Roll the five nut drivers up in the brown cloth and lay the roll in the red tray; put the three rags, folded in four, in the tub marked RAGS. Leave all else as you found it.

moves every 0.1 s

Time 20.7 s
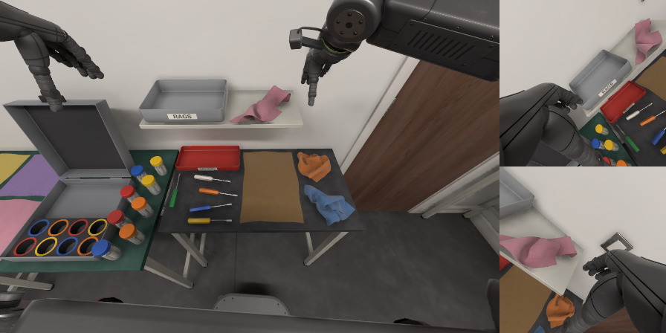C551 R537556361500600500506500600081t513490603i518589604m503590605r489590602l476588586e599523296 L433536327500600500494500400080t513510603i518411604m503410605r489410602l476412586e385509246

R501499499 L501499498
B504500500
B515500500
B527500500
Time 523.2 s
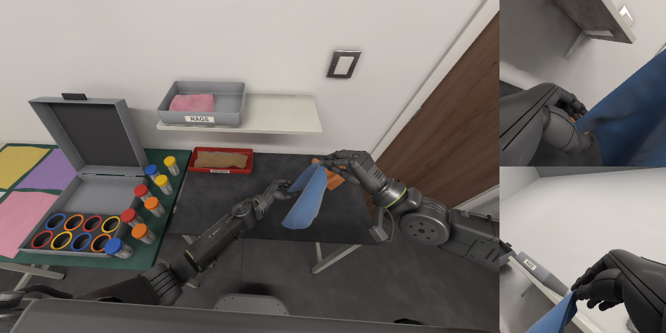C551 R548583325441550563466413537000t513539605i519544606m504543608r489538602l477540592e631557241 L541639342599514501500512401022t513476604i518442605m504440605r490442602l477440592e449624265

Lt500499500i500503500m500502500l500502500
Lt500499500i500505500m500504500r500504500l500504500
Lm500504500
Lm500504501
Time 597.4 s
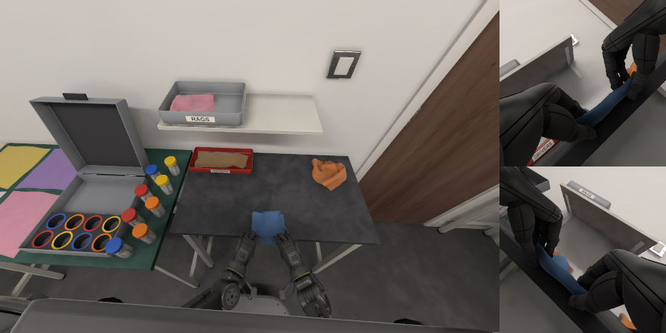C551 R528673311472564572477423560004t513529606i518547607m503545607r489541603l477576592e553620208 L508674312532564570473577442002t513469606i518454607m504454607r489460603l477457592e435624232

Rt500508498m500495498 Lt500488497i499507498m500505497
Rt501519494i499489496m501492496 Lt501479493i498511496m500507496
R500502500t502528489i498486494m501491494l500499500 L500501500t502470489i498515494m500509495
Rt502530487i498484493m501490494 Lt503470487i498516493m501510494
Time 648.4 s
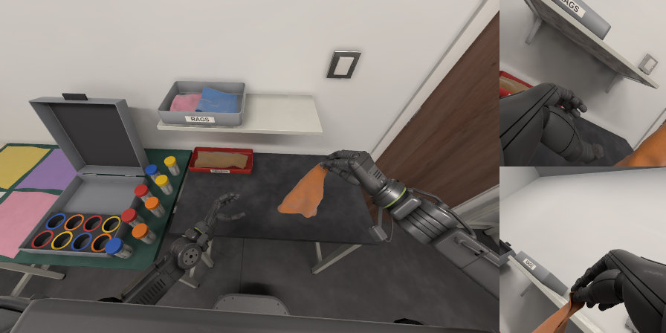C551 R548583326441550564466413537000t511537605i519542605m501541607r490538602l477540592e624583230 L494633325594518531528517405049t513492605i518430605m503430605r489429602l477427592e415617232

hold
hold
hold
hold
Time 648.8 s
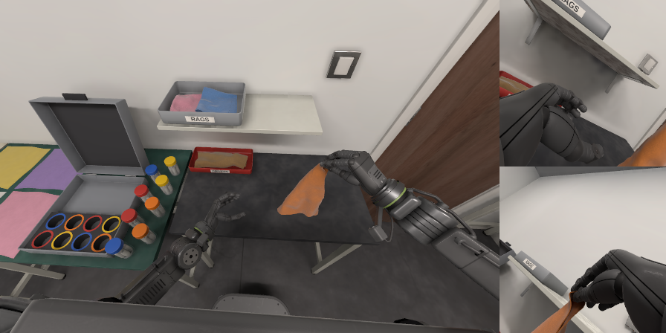C551 R548583326441550564466413537000t511537605i519542605m501541607r490538602l477540592e624583230 L494633325594518531528517405049t513492605i518430605m503430605r489429602l477427592e415617232

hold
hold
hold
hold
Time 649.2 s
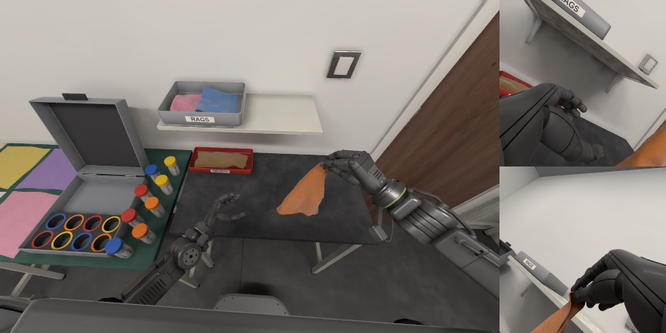C551 R548583326441550564466413537000t511537605i519542605m501541607r490538602l477540592e624583230 L494633325594518531528517405049t513492605i518430605m503430605r489429602l477427592e415617232

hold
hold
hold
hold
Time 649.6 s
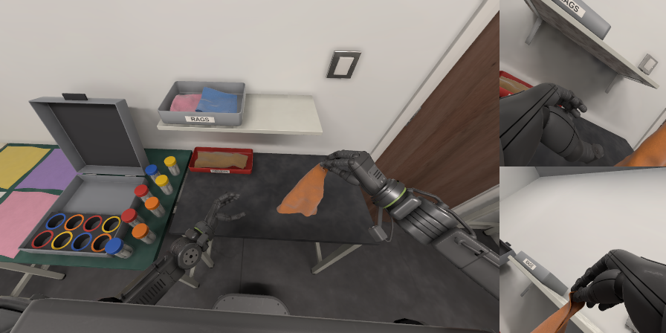C551 R548583326441550564466413537000t511537605i519542605m501541607r490538602l477540592e624583230 L494633325594518531528517405049t513492605i518430605m503430605r489429602l477427592e415617232

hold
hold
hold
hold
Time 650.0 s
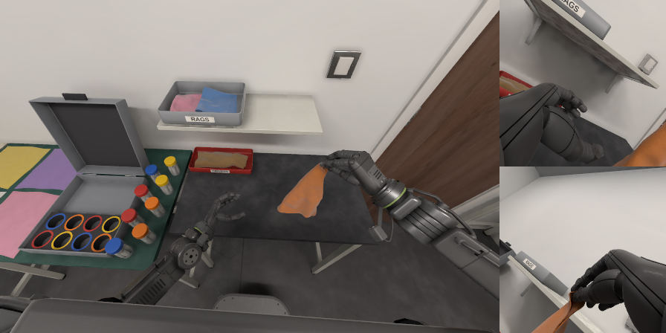C551 R548583326441550564466413537000t511537605i519542605m501541607r490538602l477540592e624583230 L494633325594518531528517405049t513492605i518430605m503430605r489429602l477427592e415617232

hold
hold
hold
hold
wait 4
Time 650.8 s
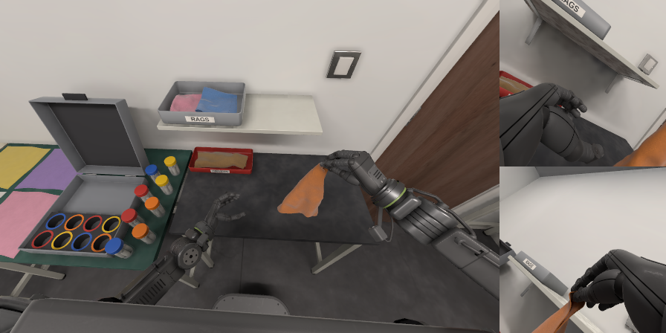C551 R548583326441550564466413537000t511537605i519542605m501541607r490538602l477540592e624583230 L494633325594518531528517405049t513492605i518430605m503430605r489429602l477427592e415617232

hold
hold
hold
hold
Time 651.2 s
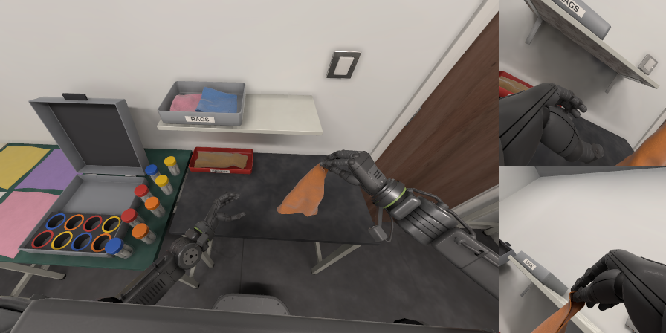C551 R548583326441550564466413537000t511537605i519542605m501541607r490538602l477540592e624583230 L494633325594518531528517405049t513492605i518430605m503430605r489429602l477427592e415617232

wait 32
R499499499500500499500
R499496502497500497500
R500493506493501494500
R501492508490502492500
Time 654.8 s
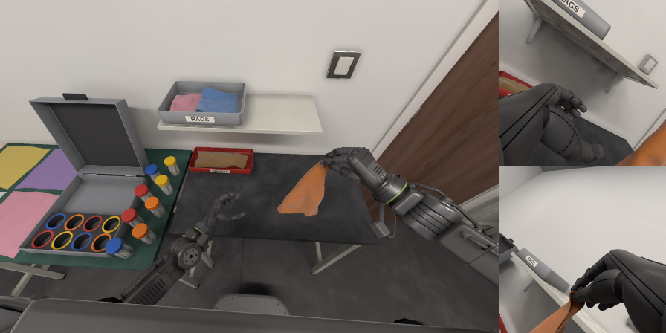C551 R548582327444556561463417541000t511537605i519542605m501541607r490538602l477540592e626579232 L494633325594517531528517405049t513492605i518430605m503430605r489429602l477427592e415617232

R501491509489502491500
R500491509490502491500
R499490509490502491500
R500491509491503491500
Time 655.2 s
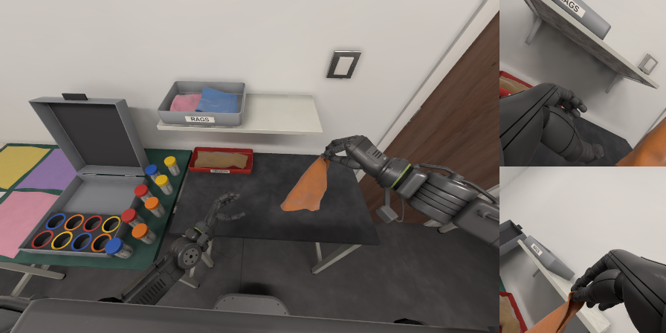C551 R548580331452569554455428553000t511537605i519542605m501541607r490538602l477540592e631564240 L494633325594518531528517405049t513492605i518430605m503430605r489429602l477427592e415617232

R503491508491503491500
R503491508491503492500
R502491508490502492500
R500491508490502491500
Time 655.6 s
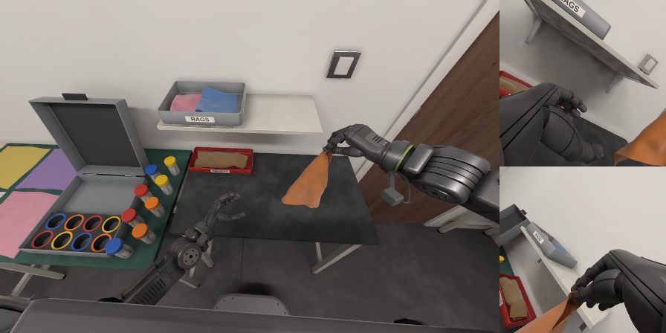C551 R550577334462580547451440562000t511537605i519542606m501541607r490538602l477540592e631558246 L494633325594518531528517405049t513492605i518430605m503430605r489429602l477427592e415617232

R500491508489502491500
R499491508489504492500
R499491508490508493500
R500491509491511494500
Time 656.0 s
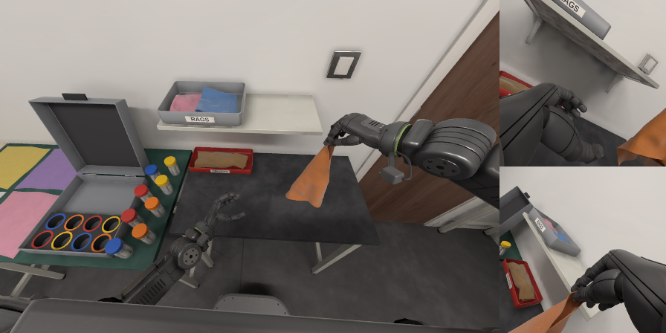C551 R550575337473589538450454573000t511537605i519542606m501541607r490538602l477540592e629562254 L494633325594518531528517405049t513492605i518430605m503430605r489429602l477427592e415617232

R501490509491514495500
R501490509491514495500
R500491509491514495500
R500492509491514495500
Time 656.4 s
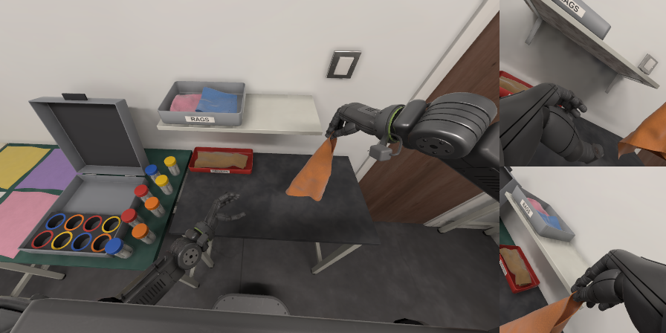C551 R551572340484594530461466585000t511537605i519542606m501541607r490538602l477540592e626566265 L494633325594518531528517405049t513492605i518430605m503430605r489429602l477427592e415617232

R500492509491514495500
R500493507493515496500e489493527
R499495503497515497500e493488519
R499497500499515498500e495486514
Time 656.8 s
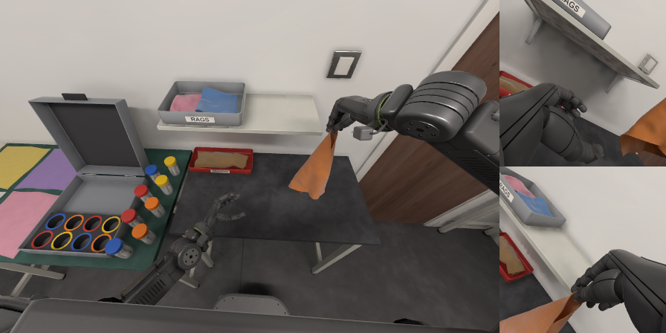C551 R552570343493596525476474594000t511537605i519543606m501541607r490538602l477540592e622564274 L494633325594517531528517405049t513492605i518430605m503430605r489429602l477427592e415617232

R499499498500515499500e499479509
R499499498500516500500e499467508
R499499499500516500500e501456506
R499499499500516500500e498450505
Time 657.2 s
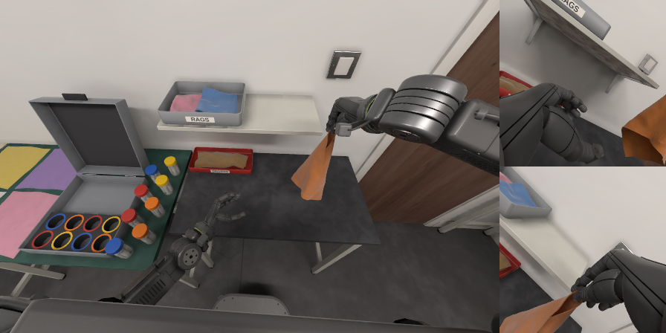C551 R552571343498597526495474596000t511537605i519543606m501541607r490538602l477540592e621554278 L494634325594517531528517405049t513492605i518430605m503430605r489429602l477427592e415617232

R499499499500515500500e494447505
R499499498500515500500e490443504
R499499498500516500500e486443505
R500499499500516500500e481445505
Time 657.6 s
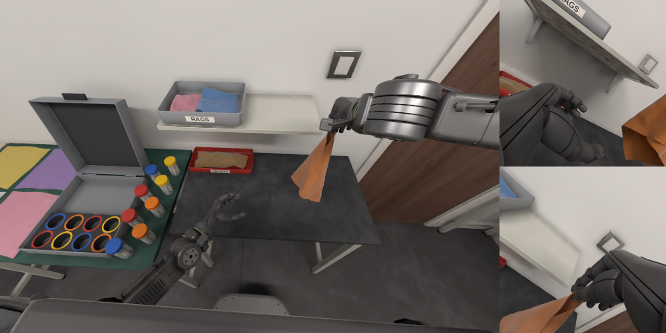C551 R551571343503596526514474596000t511537605i519543606m501541607r490538602l477540592e618534279 L494633325594517531528517405049t513492605i518430605m503430605r489429602l477427592e415617232

R500499499500516499500e478447505
R500498499500516499500e474451505
R500498499499516499500e471454505
R500498499499516500500e469458505
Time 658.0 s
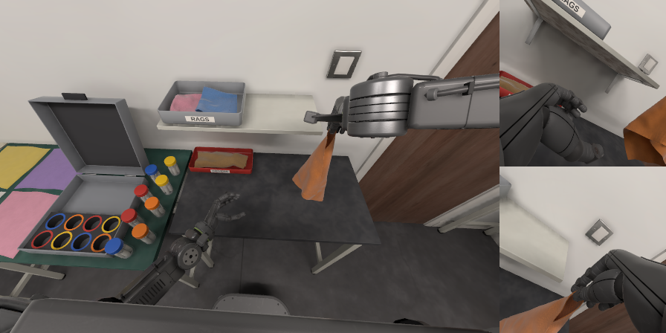C551 R552570343508597525532474591000t512537605i519543606m501541606r490538602l477540592e610516281 L494633325594517531528517405049t513492605i518430605m503430605r489429602l477427592e415617232

R500499499500516500500e468462505
R500499499500513499500e474472504
hold
hold
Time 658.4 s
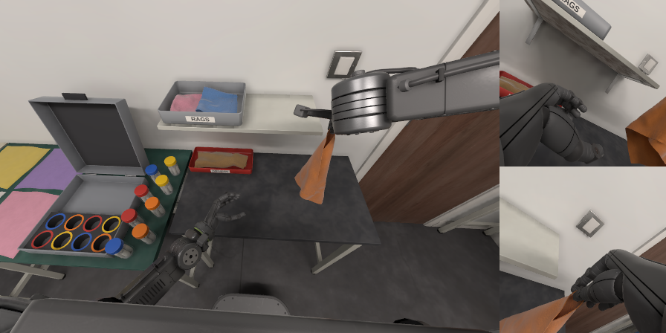C551 R552570343512597523544474586000t512537605i519543606m501541606r490538602l477540592e601506282 L494633325594517531528517405049t513492605i518430605m503430605r489429602l477427592e415617232

hold
hold
hold
R499499498
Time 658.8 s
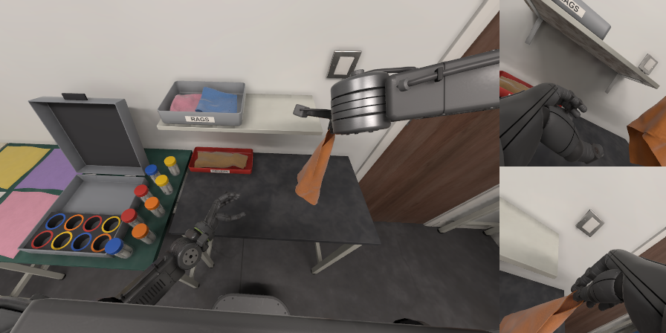C551 R552570343512597523544474586000t512537605i519543606m501541606r490538602l477540592e600506282 L494633325594517531528517405049t513492605i518430605m503430605r489429602l477427592e415617232

hold
R500499498
hold
hold
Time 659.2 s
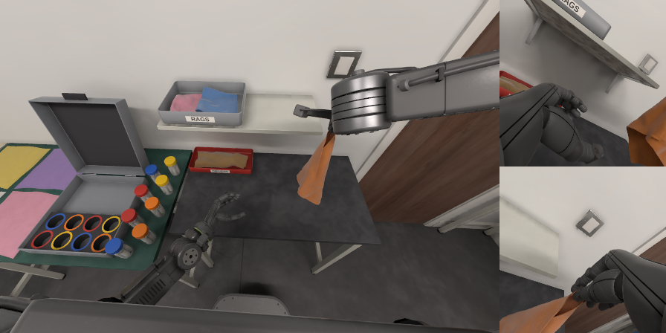C551 R552570343512597523544474586000t512537605i519543606m501541606r490538602l477540592e601506282 L494633325594517531528517405049t513492605i518430605m503430605r489429602l477427592e415617232

hold
hold
hold
hold
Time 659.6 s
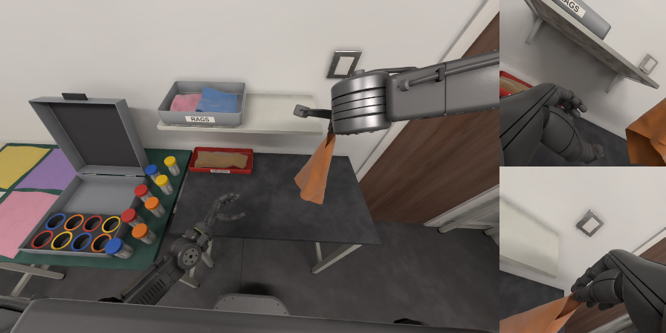C551 R552570343512597523544474586000t512537605i519543606m501541606r490538602l477540592e601506282 L494633325594517531528517405049t513492605i518430605m503430605r489429602l477427592e415617232

hold
hold
hold
hold
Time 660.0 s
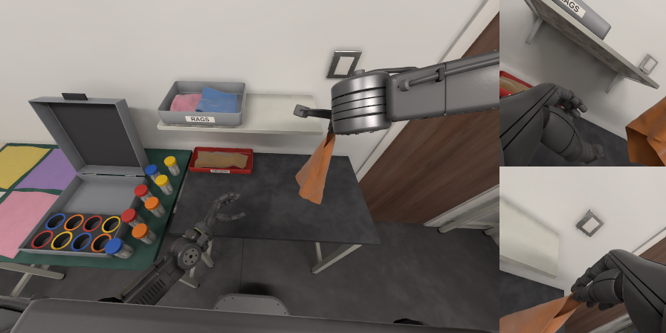C551 R552570343512597523544474586000t512537605i519543606m501541606r490538602l477540592e601506282 L494633325594517531528517405049t513492605i518430605m503430605r489429602l477427592e415617232

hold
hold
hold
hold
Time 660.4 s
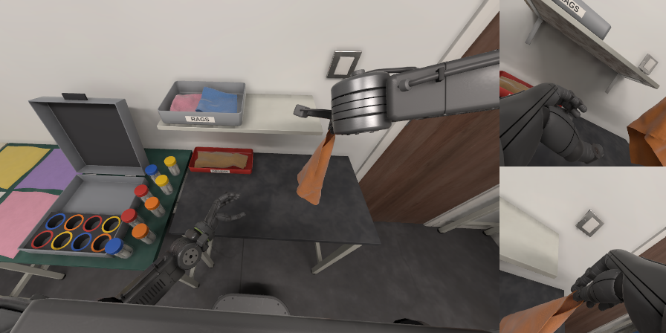C551 R552570343512597523544474586000t512537605i519543606m501541606r490538602l477540592e601506282 L494633325594517531528517405049t513492605i518430605m503430605r489429602l477427592e415617232

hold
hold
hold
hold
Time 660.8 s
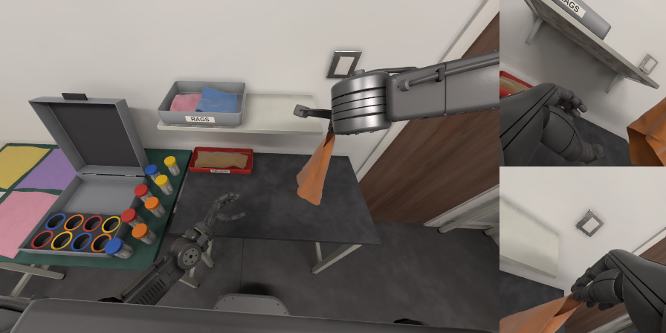C551 R552570343512597523544474586000t512537605i519543606m501541606r490538602l477540592e601506282 L494633325594517531528517405049t513492605i518430605m503430605r489429602l477427592e415617232

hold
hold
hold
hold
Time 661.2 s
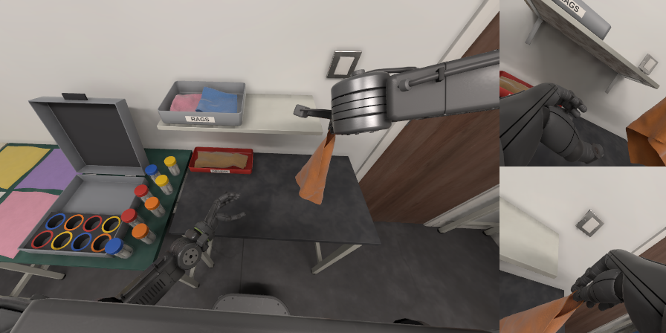C551 R552570343512597523544474586000t512537605i519543606m501541606r490538602l477540592e601506282 L494633325594517531528517405049t513492605i518430605m503430605r489429602l477427592e415617232

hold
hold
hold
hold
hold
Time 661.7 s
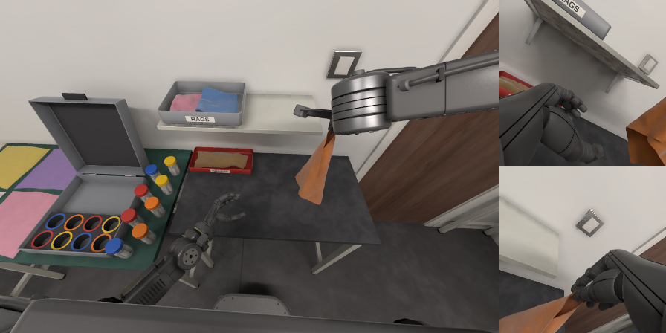C551 R552570343512597523544474586000t512537605i519543606m501541606r490538602l477540592e601506282 L494633325594517531528517405049t513492605i518430605m503430605r489429602l477427592e415617232

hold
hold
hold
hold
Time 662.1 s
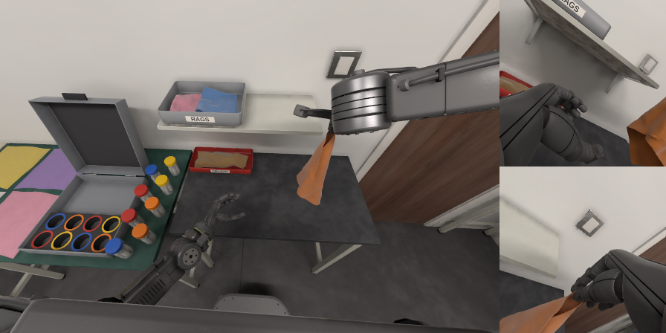C551 R552570343512597523544474586000t512537605i519543606m501541606r490538602l477540592e601506282 L494633325594517531528517405049t513492605i518430605m503430605r489429602l477427592e415617232

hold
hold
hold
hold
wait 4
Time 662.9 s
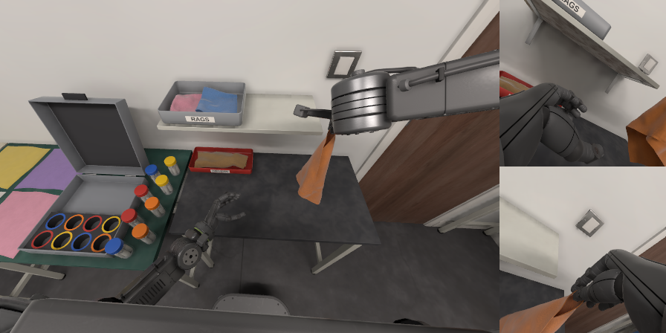C551 R552570343512597523544474586000t512537605i519543606m501541606r490538602l477540592e601506282 L494633325594517531528517405049t513492605i518430605m503430605r489429602l477427592e415617232

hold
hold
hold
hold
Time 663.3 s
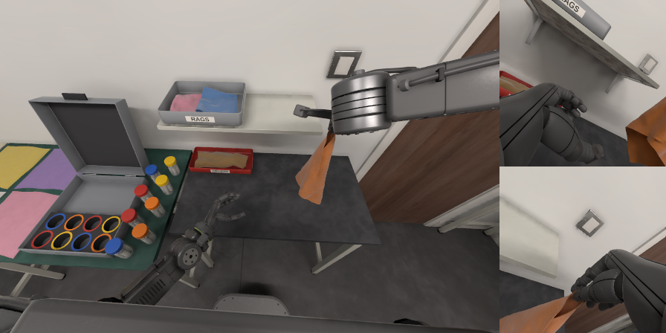C551 R552570343512597523544474586000t512537605i519543606m501541606r490538602l477540592e601506282 L494633325594517531528517405049t513492605i518430605m503430605r489429602l477427592e415617232

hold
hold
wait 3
R498498499500501500500e495496501 L500498499502499500500
R496497499501503500500e490492502 L501497499504497500500
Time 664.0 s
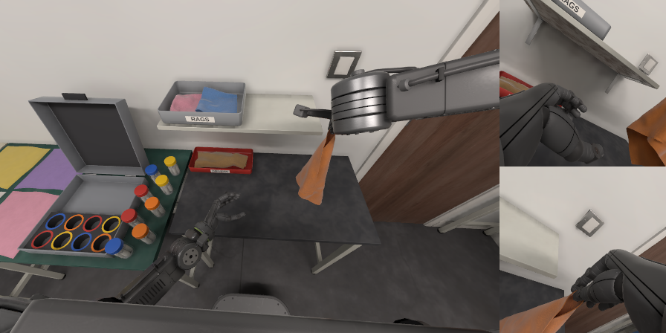C551 R552570343512597523544474586000t512537605i519543606m501541606r490538602l477540592e600505282 L494633325593517531528518406049t513492605i518430605m503430605r489429602l477427592e415617232

R495496499501505500500e486489502 L502496498505496501500
R494496499500506500500e483487502 L502496498506495501500
R493496500500506500500e481486503 L502495498507494501500
R492495500500506500500e479485503 L503495498509493500500
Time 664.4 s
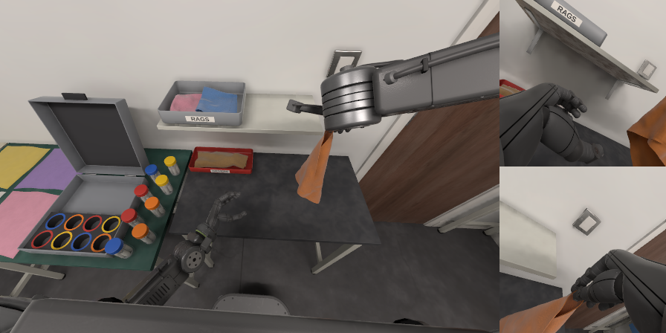C551 R550569343513597523550474583000t512537605i519543606m501541606r490538602l477540592e595501283 L495632325591516538533525409049t513492605i518430605m503430605r489429602l477427592e419619229

R491495500500507500500e477485503 L503494498510492500500
R490494500500508500500e474485502 L504494498510491501500
R489493500500509500500e473486502 L504493498510491501500
R489493500500509500500e472486501 L504493498511491501500
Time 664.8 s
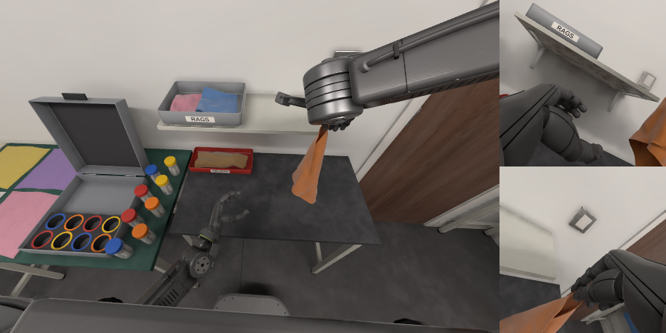C551 R547567343515597521557474578000t512538605i519543606m501541606r490538602l477540592e586496284 L496629325587512549542536417049t513492605i518430605m503430605r489429602l477427592e424620226

R489493500500510500500e471487501 L504493498512490501500
R489493500500510500500e470487500 L504493498513489501500t500499500i500501500r500501500l500501500
R489493501500510500500e469488500 L505492498513489501500m500501500
R488493501500510500500e469489499 L505492498513489501500
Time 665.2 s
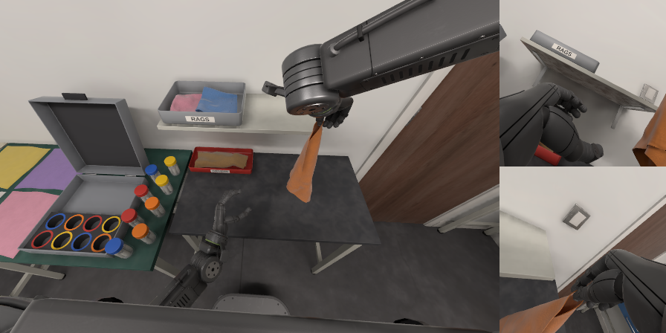C551 R543565344518597519567474570000t512538605i519543606m501541606r490538602l477540592e575491284 L497627325579504561552549429048t513491605i518430605m503430605r489430602l477428592e431622225

R488493500500511500500e469491498 L505492498513490501500
R488493500500511500500e469492498 L505492498513490501500t500499500
R488493500500511500500e469493497 L505493498513489502500m500501500
R488493501501510500500e469493497 L505493498513489502500
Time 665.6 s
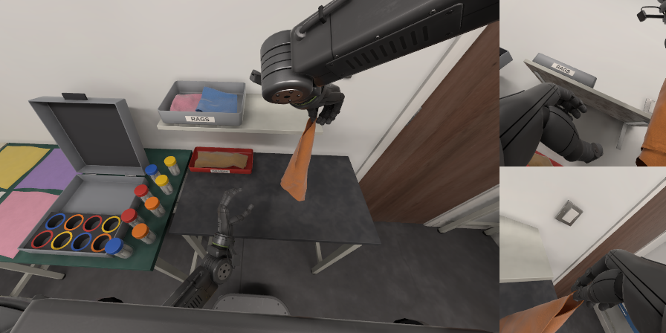C551 R539563344520597516575474560000t512538605i519543606m501541606r490538602l477540592e564488283 L498624325570495571559560446047t513491605i518431605m503431605r489430602l477428592e437624226

R489493500500509500500e470495496 L505493498513490501500
R489493500500509500500e471496496 L505493499512490501500t500499500r500501500l500501500
R490493500500509500500e472497495 L504493499511491501500i500501500
R490494500500509500500e473498496 L504494499511491501500
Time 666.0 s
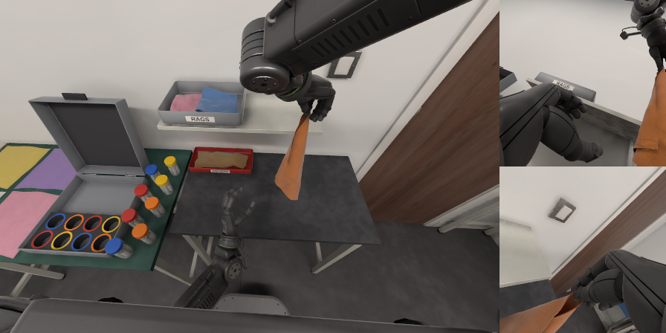C551 R535561345522597514581474552000t512538605i519543606m501540606r490538602l477540592e553486281 L499622325562486577563567461046t513490605i518431605m503431605r489430602l477429592e444625228

R491494500501508500500e475499496 L504494499510492501500
R491494500501507500500e477500496 L504495499509492501500
R493495500500507500500e479501496 L504495499508493501500
R493496500500506500500e480501496 L503495499508494501500m500501500
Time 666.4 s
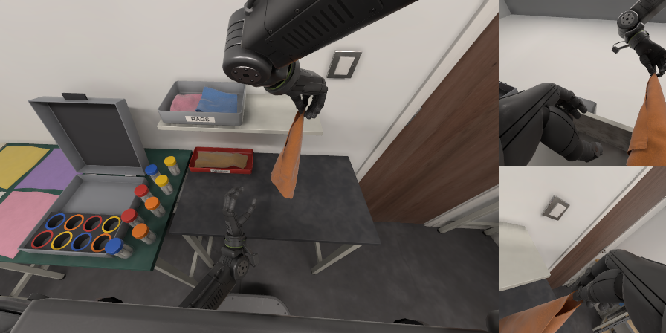C551 R532559345523597512586474544000t512538605i519543606m502540606r490538602l477540592e545486280 L501619325554477581566572477046t513490605i518432605m503431605r489431602l477429592e449626231

R494496500500505500500e482501496 L503496499507495500500
R495497500500504500500e485501497 L502497499505496500500
R497498499 L501498499503497500500
hold
